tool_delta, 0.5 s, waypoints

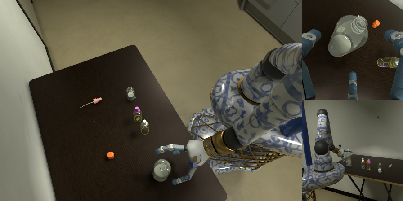R 80 745 153, -78 61 -17, -23 -3 97, 123, tips 0 -70 147, 60 35 147, -60 35 147. Camera 859, 1 88 48, 100 -1 0

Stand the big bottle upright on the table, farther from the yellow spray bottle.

R527502437499500499501t500499500i500500500m500500500
